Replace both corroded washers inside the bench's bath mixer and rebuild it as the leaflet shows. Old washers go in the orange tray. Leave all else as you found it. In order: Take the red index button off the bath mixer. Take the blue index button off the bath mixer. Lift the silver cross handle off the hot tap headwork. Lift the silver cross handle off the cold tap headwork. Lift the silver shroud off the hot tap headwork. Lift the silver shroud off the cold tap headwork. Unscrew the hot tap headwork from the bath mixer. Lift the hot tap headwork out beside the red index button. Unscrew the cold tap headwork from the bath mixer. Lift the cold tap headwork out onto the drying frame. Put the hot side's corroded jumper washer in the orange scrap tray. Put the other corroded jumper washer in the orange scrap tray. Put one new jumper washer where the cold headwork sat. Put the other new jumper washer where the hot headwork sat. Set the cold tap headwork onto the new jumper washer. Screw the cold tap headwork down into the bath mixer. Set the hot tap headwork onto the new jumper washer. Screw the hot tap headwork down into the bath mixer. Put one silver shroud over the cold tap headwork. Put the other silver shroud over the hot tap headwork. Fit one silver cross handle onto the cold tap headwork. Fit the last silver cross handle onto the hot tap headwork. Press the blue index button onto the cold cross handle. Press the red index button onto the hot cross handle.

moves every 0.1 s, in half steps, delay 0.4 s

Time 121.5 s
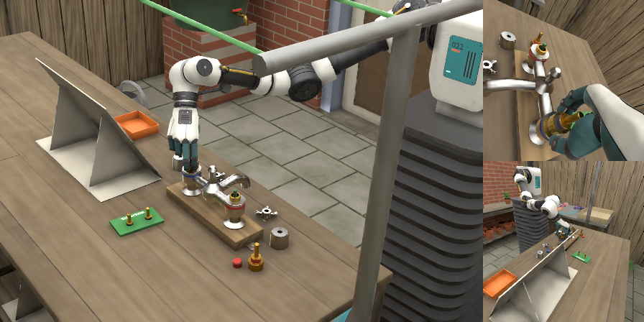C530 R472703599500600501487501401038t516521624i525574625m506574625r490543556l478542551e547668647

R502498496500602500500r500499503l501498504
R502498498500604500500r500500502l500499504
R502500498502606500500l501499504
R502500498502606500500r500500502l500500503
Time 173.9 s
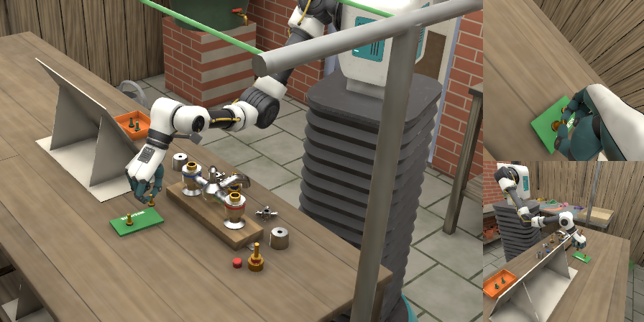C530 R449715579500600500443500418000t517535606i519555608m507543565r490541558l478541552e518690652

R566426554
R562442552m500501499r500502499
R544482537
R524516521
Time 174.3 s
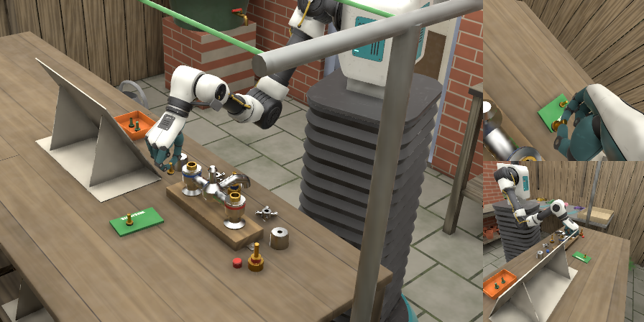C530 R462698590499600500443499418000t517535606i519555608m507544563r490542556l478542551e519694659

R509524507
hold
hold
hold
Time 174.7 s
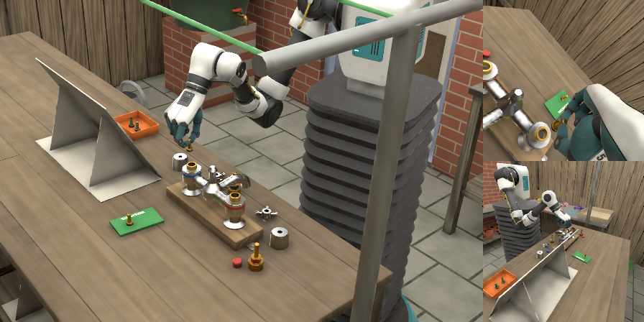C530 R471693598500600500443500418000t517535606i519555608m507545562r490543556l478542551e521696665

hold
hold
R502500498
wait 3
R502516500
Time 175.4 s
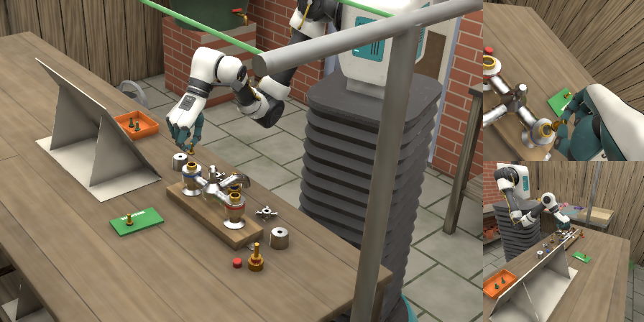C530 R471694598500600500443500418000t517535606i519555608m507545562r490543556l478542551e522697666

R502532500
R502536502
R502528500498500502500
R502522500
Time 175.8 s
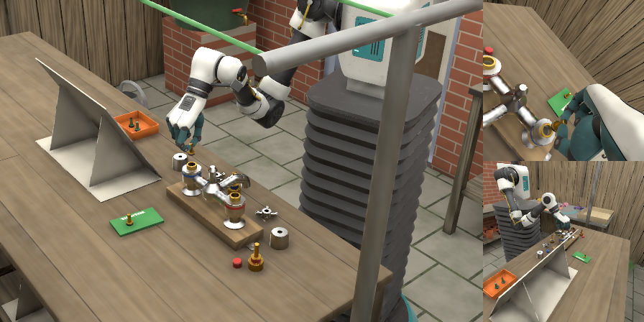C530 R471695598500600500443500418000t517535606i519555608m507545562r490543556l478542551e522697666

R502516498
R502508498
hold
hold
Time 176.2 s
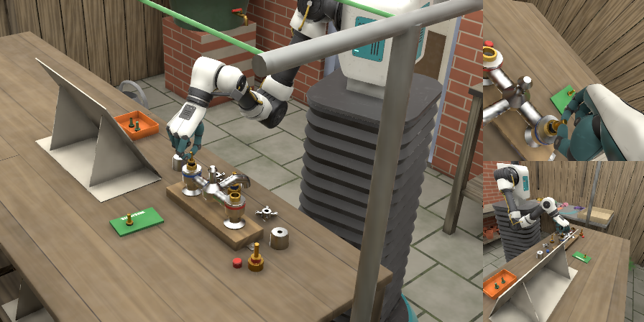C530 R471702598500600499443499418000t517535606i519555608m507545562r490543556l478542551e525699669

hold
R502510500
R502520500t501503499i501497498
R502516500t500501500i500499500
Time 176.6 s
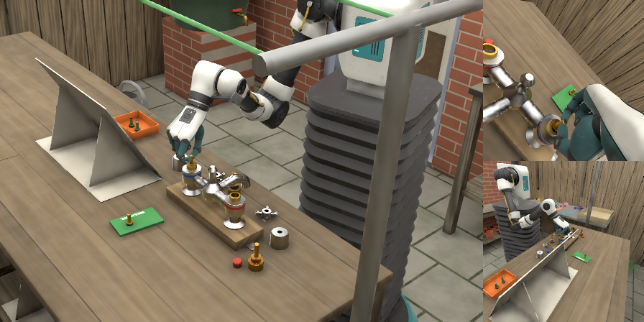C530 R471703598500600499443499418000t517535606i519555608m507545562r490543556l478542551e526699670

Rt500499500i500501500
Rt500496501i500503500
Rt500495501i499505500
Rt500491501i499511499m500499505r500498504l500498504
Rt500494500i499508499m500498507r500499503l500499503
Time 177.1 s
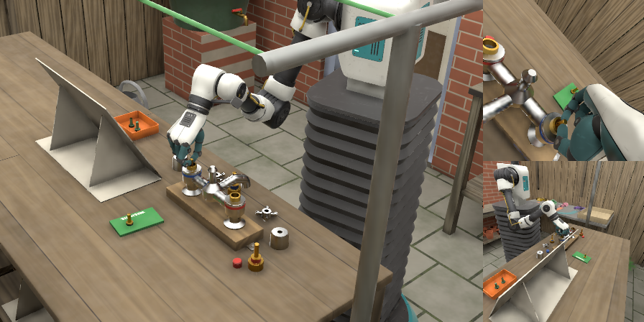C530 R471706598500600499443499418000t517535606i519555609m507545562r490543556l478542551e527700671

Rt500499499m500499508r500498507l501498506
R502496498m500500506r500499504
R502476498i500499500m500500505r500500504l500500503
R498456496t500501500r500500502l500500502
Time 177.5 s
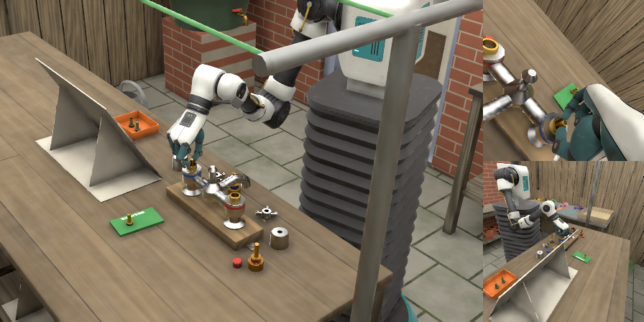C530 R471706598500600499443499418011t517528607i518563608m507544565r490542558l478541552e527700671

R476456479r500500502l500500502
R452474460
R436502448r500500502
R432526444r500499501
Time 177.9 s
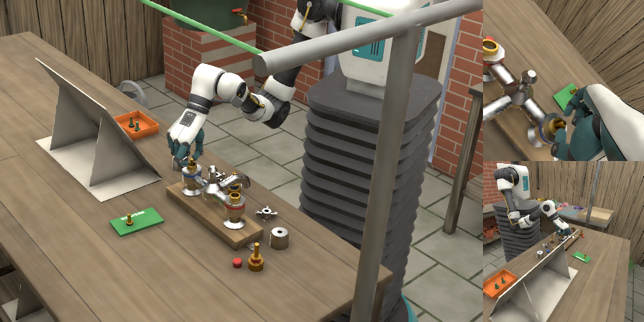C530 R471703598500600499443499418011t517528606i518565608m507543573r490541563l478540557e525699669

R432542444r500499501l501499501
R434548446
R434552446500500502500
R436552446
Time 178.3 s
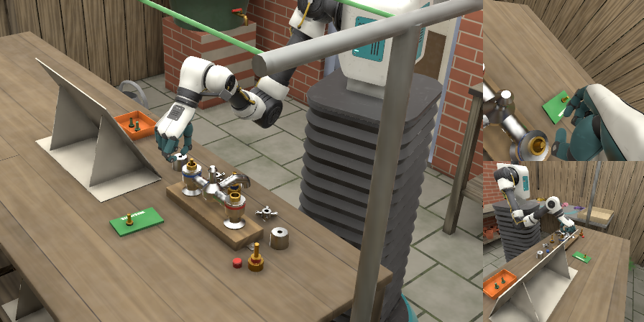C530 R459701588500600500443500418010t517529606i518565608m507543574r490541565l478540559e518693659

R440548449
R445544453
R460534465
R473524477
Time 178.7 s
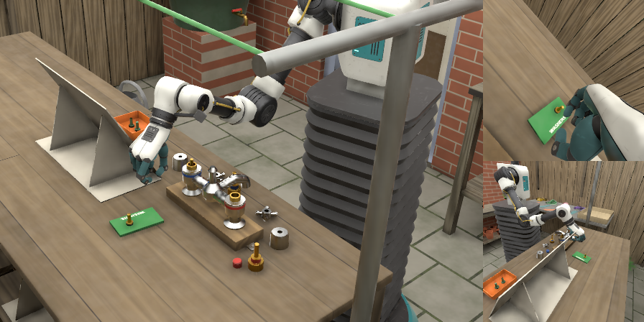C530 R446710578501600500443501418010t517529606i518565608m507543574r490540566l479539560e514686648

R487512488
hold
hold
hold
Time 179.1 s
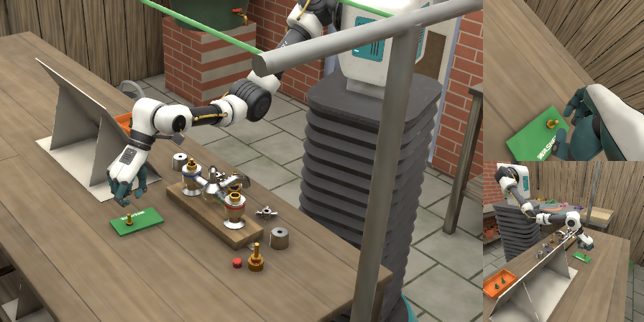C530 R436718570501600500443501418010t517529606i518565608m507543574r490540566l479539560e509677639

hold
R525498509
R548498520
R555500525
